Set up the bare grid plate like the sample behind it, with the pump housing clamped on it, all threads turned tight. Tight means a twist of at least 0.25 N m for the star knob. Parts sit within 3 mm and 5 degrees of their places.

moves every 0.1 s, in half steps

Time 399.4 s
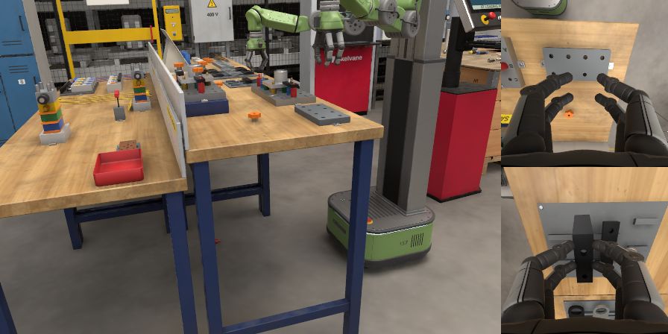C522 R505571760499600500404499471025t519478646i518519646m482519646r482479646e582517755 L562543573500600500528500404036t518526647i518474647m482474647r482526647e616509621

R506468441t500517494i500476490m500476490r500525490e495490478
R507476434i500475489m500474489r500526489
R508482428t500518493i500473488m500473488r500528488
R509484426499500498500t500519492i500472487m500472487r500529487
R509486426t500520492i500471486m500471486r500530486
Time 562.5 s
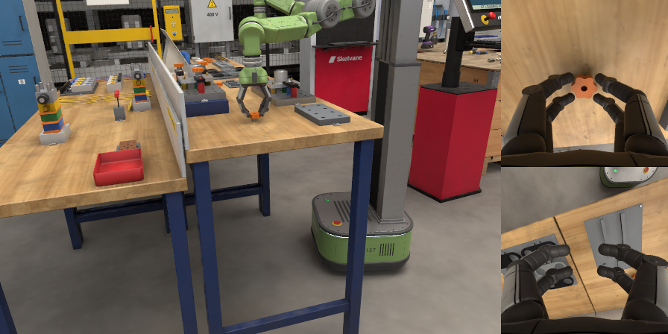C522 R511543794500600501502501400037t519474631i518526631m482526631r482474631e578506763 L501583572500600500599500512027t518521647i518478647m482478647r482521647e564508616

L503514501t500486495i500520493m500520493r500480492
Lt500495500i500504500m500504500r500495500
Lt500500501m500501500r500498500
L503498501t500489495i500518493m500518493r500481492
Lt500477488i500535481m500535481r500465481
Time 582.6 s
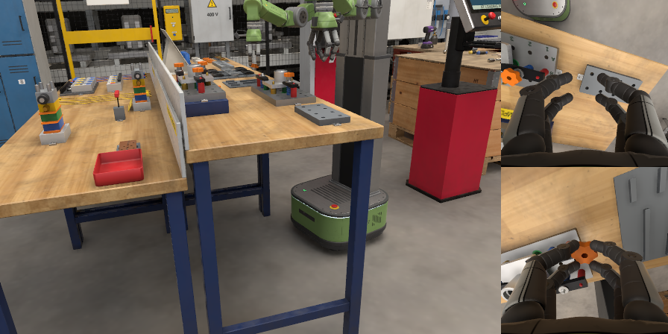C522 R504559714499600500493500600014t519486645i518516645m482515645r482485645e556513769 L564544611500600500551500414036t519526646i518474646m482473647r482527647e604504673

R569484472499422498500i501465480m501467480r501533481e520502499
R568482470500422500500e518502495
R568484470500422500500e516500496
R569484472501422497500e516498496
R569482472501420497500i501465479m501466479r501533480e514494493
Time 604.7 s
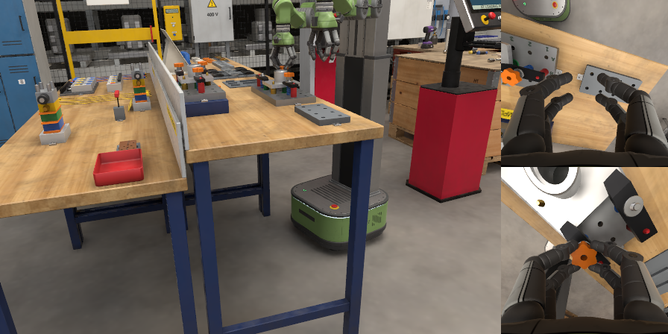C522 R535564700500600500410500543016t519484644i518516644m482513643r482486644e566514770 L564544611500600500551500414036t519526646i518474646m482473647r482527647e605504673

R502496504500526500500t499524487
R502496504500574500500t499527486i500461477m500465479r500536479
R502496504500608500500
R500496504498620501500
R499496503498620501500
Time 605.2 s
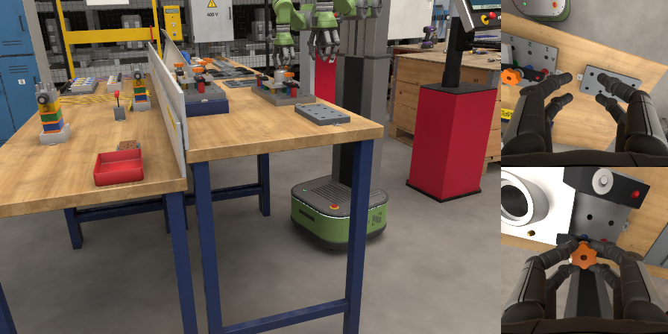C522 R535564700500600500457500590015t520485644i518516645m482512644r482486644e565518769 L564544611500600500551500414036t519526646i518474646m482473647r482527647e605504673

R499496503500620500500
R499496503500620500500
R499496503500620500500
R497496504500620500500
R498496505500622500500e497504495
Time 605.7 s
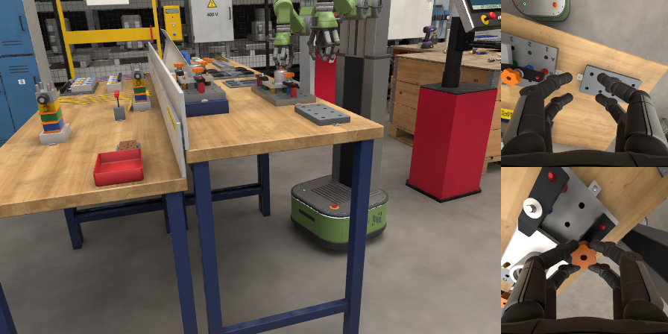C522 R535564700501600500561500579015t520485644i518516645m482512644r482486644e565524768 L564544611500600500551500414036t519526646i518474646m482473647r482527647e604504673

R498496505500620500500e499494498
R498496505500620500500i501461476r501536477e499496498
R499496507500620500500e498500496
R499496507501620502500e498498496
R499496507500620500500e498496496
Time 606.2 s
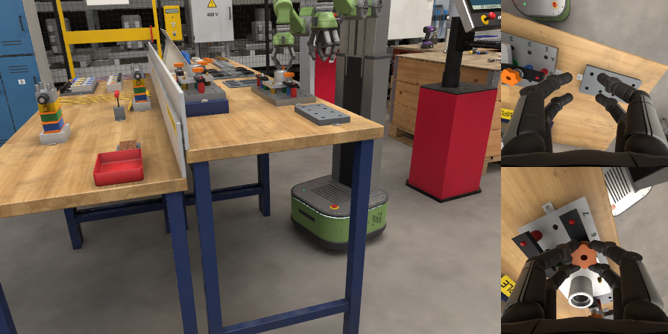C522 R535564699500600500598500481015t520485644i518516645m482512644r482486644e565524768 L564544611500600500551501414036t519526646i518474646m482473647r482527647e605504673

R499496507500620500500e498496496
R500496509500620500500t498525486i501461476m501466478r501535478e498496496
R502496508500620500500e499496498
R502496508500620500500e498498496
R502496508500620500500e499498498
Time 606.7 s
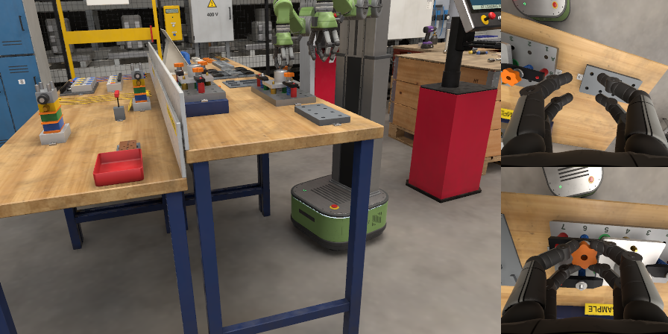C522 R535564699500600500526500404015t519485644i518516645m482512644r482487644e565524768 L564544611500600500551500414036t519526646i518474646m482473647r482527647e605504673

R502496508500620500500e498498496
R501496506500620500500i501461476m501466478r501534479e498496496
R503496505499620498500e498498496
R503496505499620498500
R503496505500620500500t499513494i501479490m501481491r501519491
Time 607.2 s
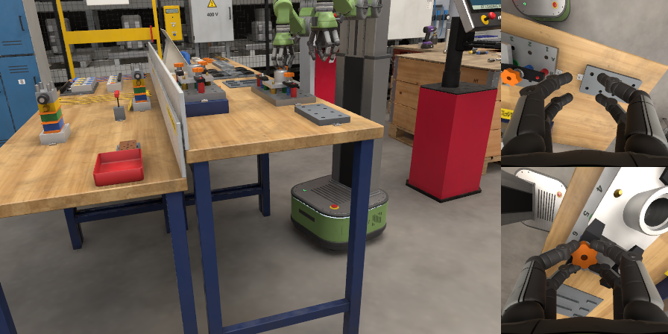C522 R535564700500600500426500433015t519485644i518516645m482512644r482487644e565525767 L564544611500600500551500414036t519526646i518474646m482473647r482527647e605504673

R503496505500620500500t500499500i500499500m500499500r500501500
R503496505500594500500i500501500m500501500r500499500
R502498504499548498500t500499500m500501500r500499500
Rt500499499i500500499m500501499r500499499
Rt500498500i500501500m500502500r500499500
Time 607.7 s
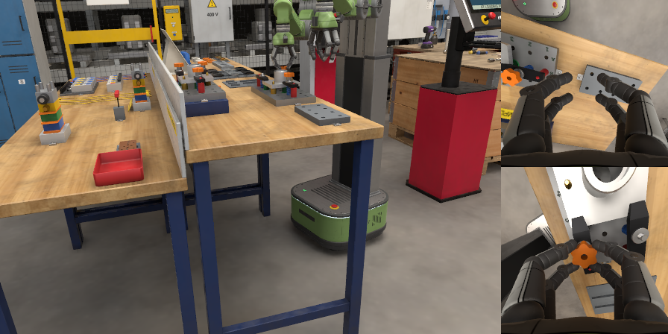C522 R535564700500600500400500493021t520482645i518519646m482515645r482484645e564528766 L564544611500600500551500414036t519526646i518474646m482473647r482527647e605504673

Rt499493501i500506500m500510501r500492501
Rt499490502i500508501m500513502r500489502
Rt498491502i500509501m500513502r500488502
Rt499497501i500504501m500505501r500495501
Rt500501500i500501500m500500501r500499500
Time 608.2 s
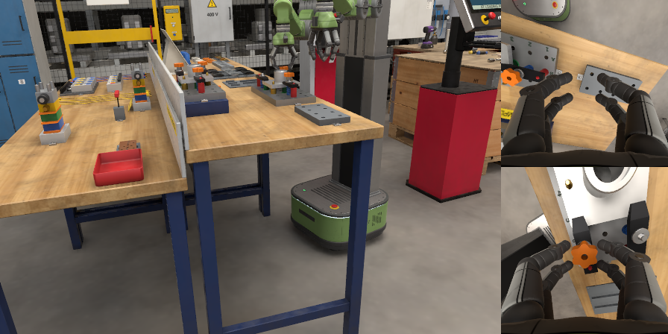C522 R535564700500600500400500492040t518473647i518528647m482528647r482472647e564528766 L564544611500600500551500414036t519526646i518474646m482473647r482527647e604504673

R500500504i500499500m500498500r500501500
Rt500501500
R501500502i500499500r500501500
R501500502
hold
R502500504500492500500
R502498504500452500500
